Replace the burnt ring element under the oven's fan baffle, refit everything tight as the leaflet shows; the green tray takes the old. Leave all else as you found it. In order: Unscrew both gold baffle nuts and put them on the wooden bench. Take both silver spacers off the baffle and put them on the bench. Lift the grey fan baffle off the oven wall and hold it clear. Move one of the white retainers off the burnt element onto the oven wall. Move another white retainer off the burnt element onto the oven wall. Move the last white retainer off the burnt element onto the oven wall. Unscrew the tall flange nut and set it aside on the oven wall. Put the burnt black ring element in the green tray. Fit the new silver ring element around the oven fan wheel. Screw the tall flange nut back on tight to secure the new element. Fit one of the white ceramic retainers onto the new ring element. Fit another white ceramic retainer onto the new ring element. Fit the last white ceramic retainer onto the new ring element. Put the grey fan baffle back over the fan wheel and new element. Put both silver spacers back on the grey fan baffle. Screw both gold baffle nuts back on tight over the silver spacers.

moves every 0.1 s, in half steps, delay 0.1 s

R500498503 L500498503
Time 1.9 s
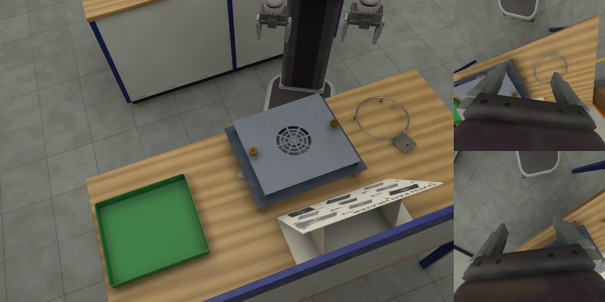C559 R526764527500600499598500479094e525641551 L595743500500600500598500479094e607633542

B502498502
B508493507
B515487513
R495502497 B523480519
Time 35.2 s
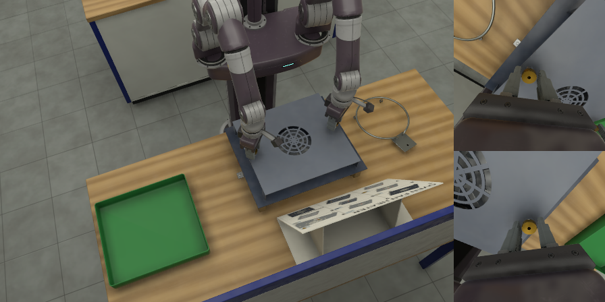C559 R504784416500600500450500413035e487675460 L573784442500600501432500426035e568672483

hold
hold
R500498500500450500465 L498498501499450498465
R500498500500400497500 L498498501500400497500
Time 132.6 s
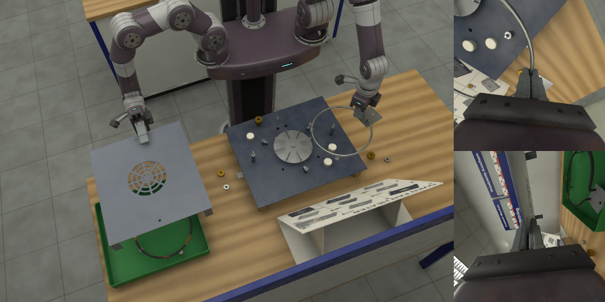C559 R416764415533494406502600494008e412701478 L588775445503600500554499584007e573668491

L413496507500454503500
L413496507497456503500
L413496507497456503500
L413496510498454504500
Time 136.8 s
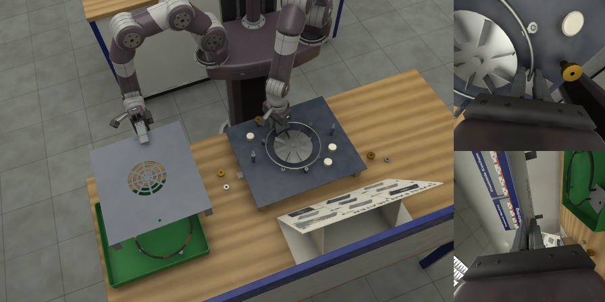C559 R416764415533494406502600494008e412701478 L525798449502600498434503575019e539680481

L501458502
L501456502
L501468502
L501482502
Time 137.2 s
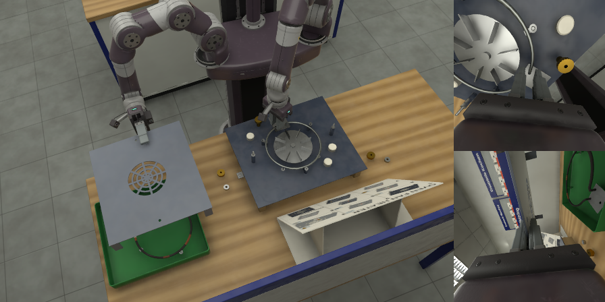C559 R416764415533494406502600494008e412701478 L525790449502600498434503575019e541675486

hold
hold
hold
L487494509500508500521
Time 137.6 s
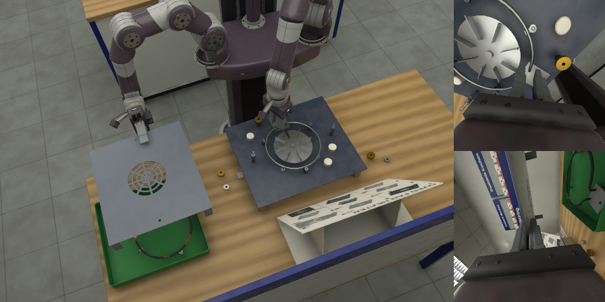C559 R416764415533494406502600494008e412701478 L525789449502600498434503575019e542675486

L469488516501518502500
L448482522503532503500
L433480527503540503500
L442482524503534503500
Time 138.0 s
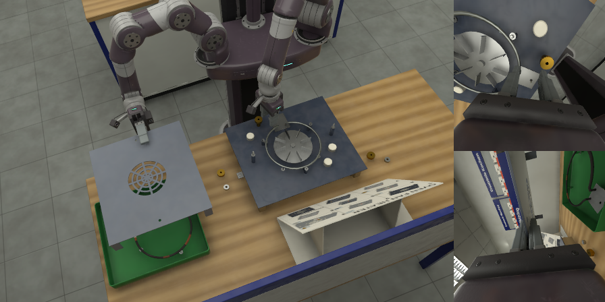C559 R416764415533494406502600494008e412701478 L514785453501600499451502587040e537673489

L459486517503524503500
L481494509501512502500
hold
L503498503
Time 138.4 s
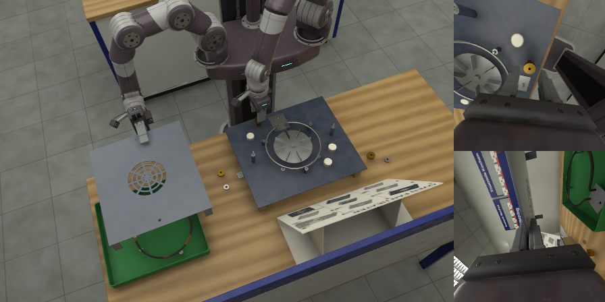C559 R416764415533494406502600494008e412701478 L509784455500600500461501592040e535673490

hold
hold
hold
L503504503
L503512503
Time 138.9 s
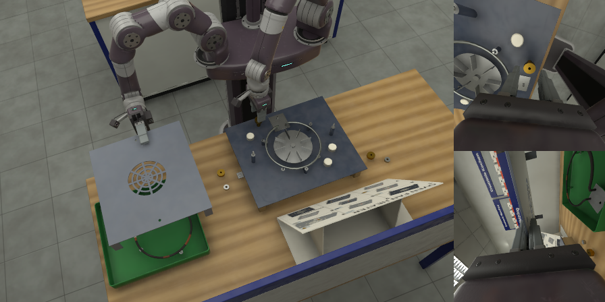C559 R416764415533494406502600494008e412701478 L509784455500600500461500592040e535673490

L501522504
L501530504
L504532505
L503528503
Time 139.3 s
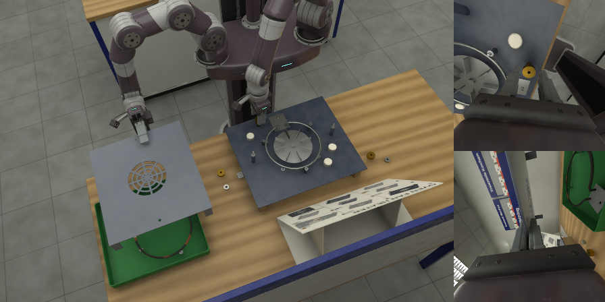C559 R416764415533494406502600494008e412701478 L509791455500600500461500592040e533677488

L503520503
L503512503
hold
hold
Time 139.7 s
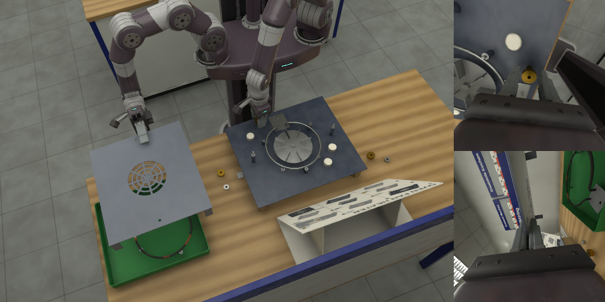C559 R416764415533494406502600494008e412701478 L509794455500600500461500592040e532679486

hold
L501500502500500500460
hold
hold
hold
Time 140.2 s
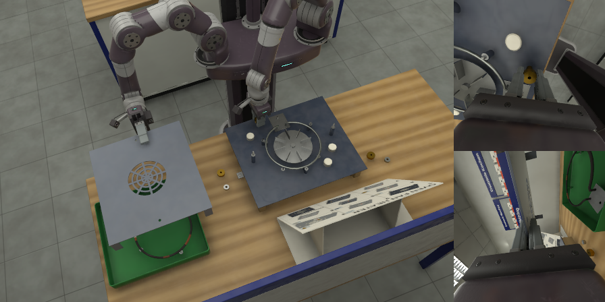C559 R416764415533494406502600494008e412701478 L509794455500600500461500592025e532679486

L503492503
L503482503
L515470508
L539462517
L559462522500498500500
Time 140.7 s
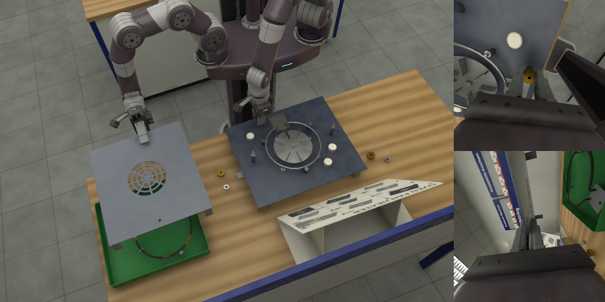C559 R416764415533494406502600494008e412701478 L511790456500600500461500592025e536674489

L571468526
L564478524502498499500
L547486517
L528492510
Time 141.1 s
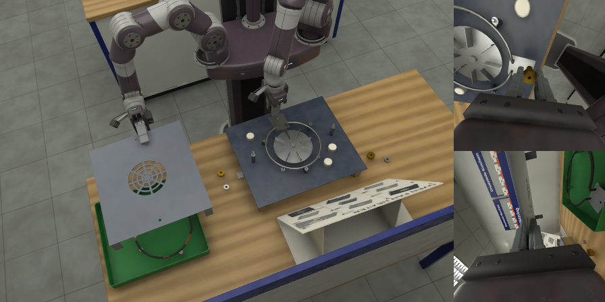C559 R416764415533494406502600494008e412701478 L523784460499600500460500592025e543669494

hold
L504498505
hold
hold
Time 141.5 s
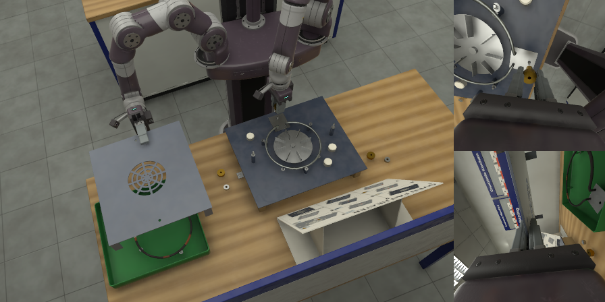C559 R416764415533494406502600494008e412701478 L527783462500600500460500592025e545668495

hold
hold
L504498502
hold
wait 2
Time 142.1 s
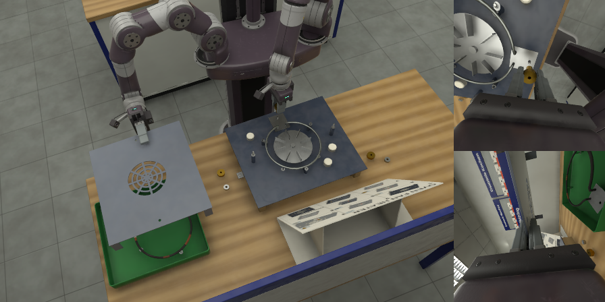C559 R416764415533494406502600494008e412701478 L527783462500600500460500592025e545668495

L501508502
L501518502
L503526503
L503528503
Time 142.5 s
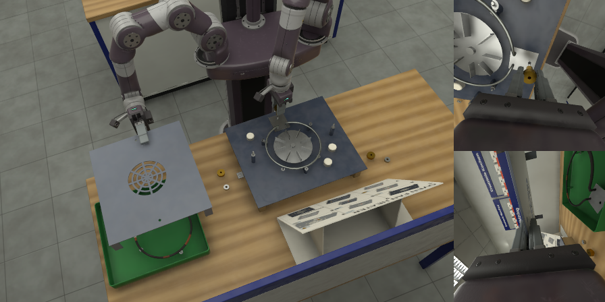C559 R416764415533494406502600494008e412701478 L527787462500600500460500592025e544671493

L503524503
L503518503
L503512503
L501506502
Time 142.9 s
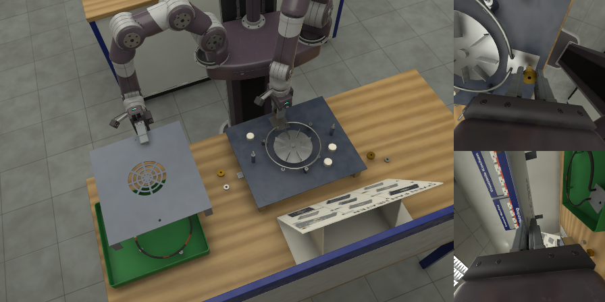C559 R416764415533494406502600494008e412701478 L527792461500600500460500592025e542673490

L501502502
hold
hold
L503500503500550500500
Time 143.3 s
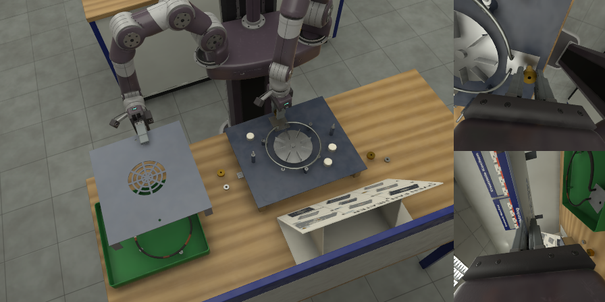C559 R416764415533494406502600494008e412701478 L527793462500600500460500592025e542674489

L503500503500600500500
L503500503500612500500
L503500503501614502500
L503500503501616502500
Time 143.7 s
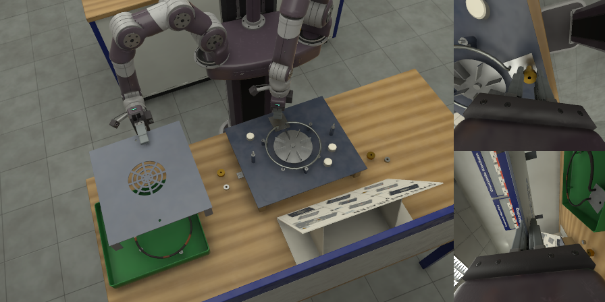C559 R416764415533494406502600494008e412701478 L527793461500600500539500592025e542674489

L503500503500616500500
L503500503500614500500
L503500503501618502500
L503500503500618500500
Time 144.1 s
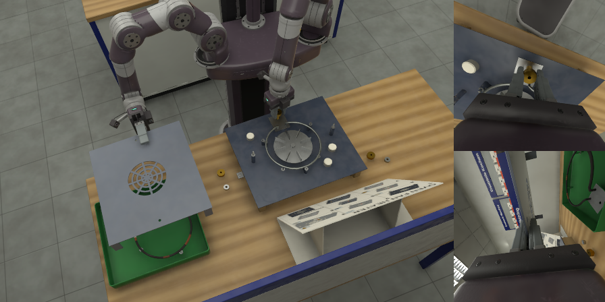C559 R416764415533494406502600494008e412701478 L527793461500600500596500527025e542674489

L504500505500616500500
L504500505500616500500
L504500505500618500500
L504500505500618500500
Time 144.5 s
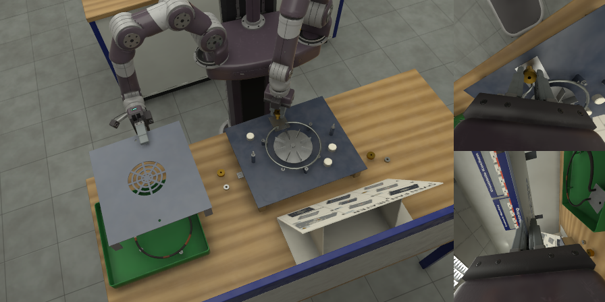C559 R416764415533494406502600494008e412701478 L527793461500600500582500442025e542673489

L504500505500616500500
L504500505502616499500
L505500503502618499500
L505500503500616500500
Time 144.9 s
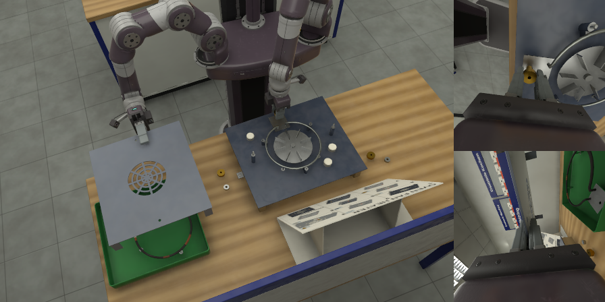C559 R416764415533494406502600494008e412701478 L527793461500600500506500400025e542674489

L505500503500616500500
L505500503500616500500
L504500502500618500500
L504500502500618500500
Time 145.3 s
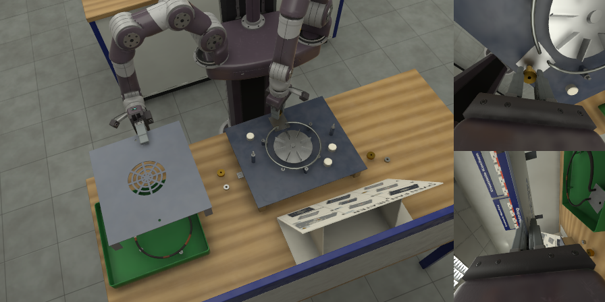C559 R416764415533494406502600494008e412701478 L527793462500600500426500433025e542673489

L504500502500616500500
L504500502500614500500
L504500502500608500500
L504500502500568500500
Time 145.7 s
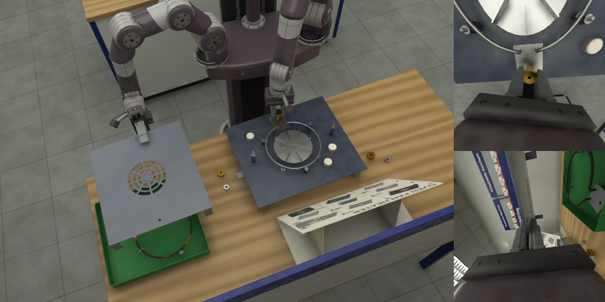C559 R416764415533494406502600494008e412701478 L527793462500600500401500513025e542674489

L504500502500522500500
hold
L504500502500500500500
hold
L504500502500492500510
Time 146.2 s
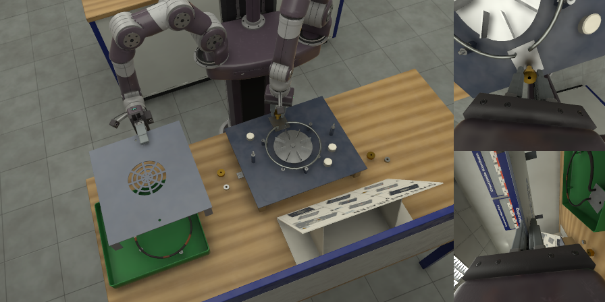C559 R416764415533494406502600494008e412701478 L527793462500600500403500523025e542674489

L504498502500450500500
L503498503500406500500
L501496502500388500500
L501498502500384500500
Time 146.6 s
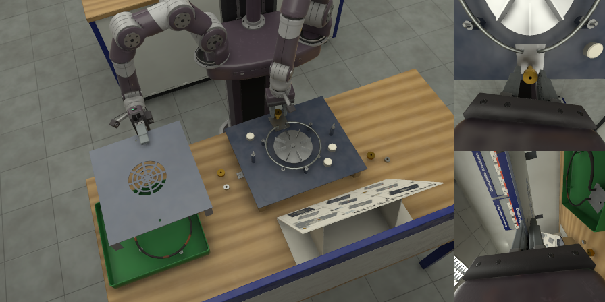C559 R416764415533494406502600494008e412701478 L527793462500600500403500476035e542673489

L500498503500382500500
L500498503502384499500
L501498502502386499500
L503500503499384498500
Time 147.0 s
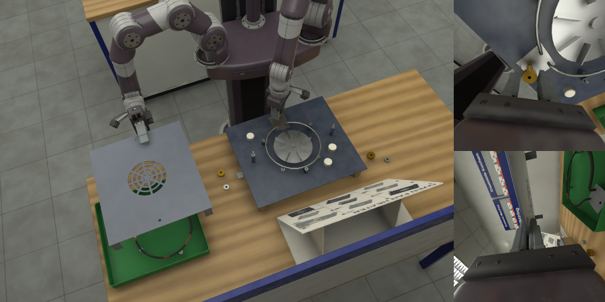C559 R416764415533494406502600494008e412701478 L527792461500600500469500405035e542673489

L503500503499384498500
L503498503500386500500
L503498503500386500500
L501498502500384500500
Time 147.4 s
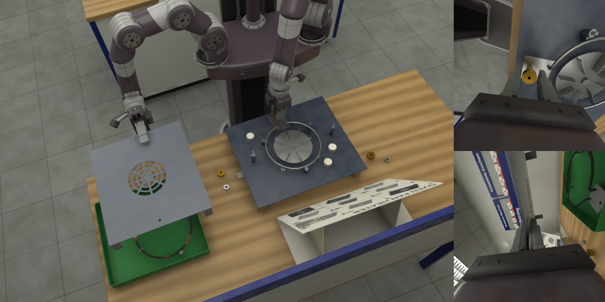C559 R416764415533494406502600494008e412701478 L527792462500600500545500411035e542673489

L501498502500384500500
L503500503500386500500
L503500503500384500500
L501498502500384500500
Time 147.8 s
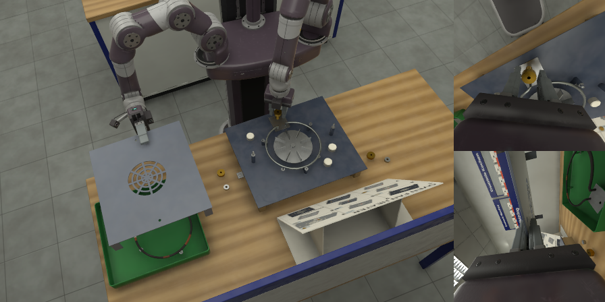C559 R416764415533494406502600494008e412701478 L527793462500600501599500489035e542673489

L501498502498384501500
L501498502497384500500
L501498504500384500500
L501498504500384500500
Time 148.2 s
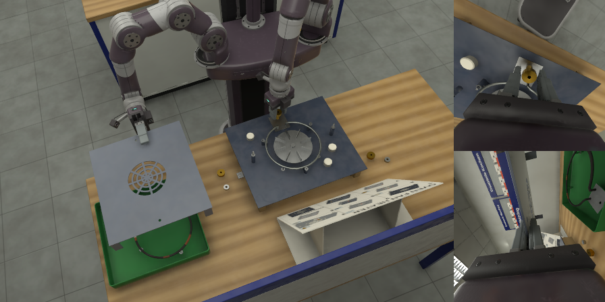C559 R416764415533494406502600494008e412701478 L527792462500600500570500571035e542673489

L503498503500384500500
L501500502500384500500
L501500502500384500500
L501498502499384498500
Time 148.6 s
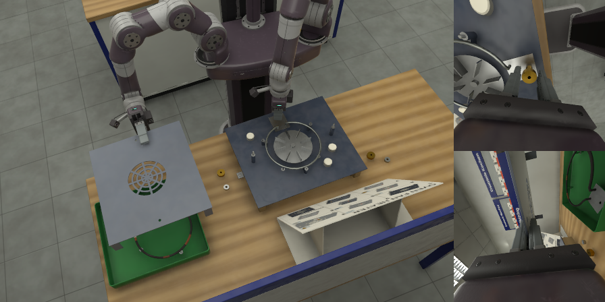C559 R416764415533494406502600494008e412701478 L527793461500600501489499599035e542673489

L503498503499384498500
L503498503498394501500
L501498502498434501500
hold
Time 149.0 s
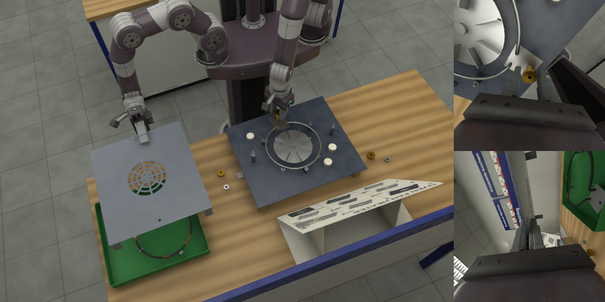C559 R416764415533494406502600494008e412701478 L527793461500600500425500566035e542673489

L503498503500498500500
hold
L503498503500508500465
L500500503500550500500
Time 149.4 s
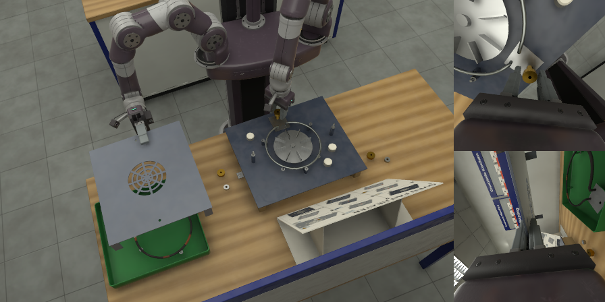C559 R416764415533494406502600494008e412701478 L527792462500600500426500567035e542673489

L500500503500594500500
L501500502500614500500
L501500502500618500500
L501500502498616501500
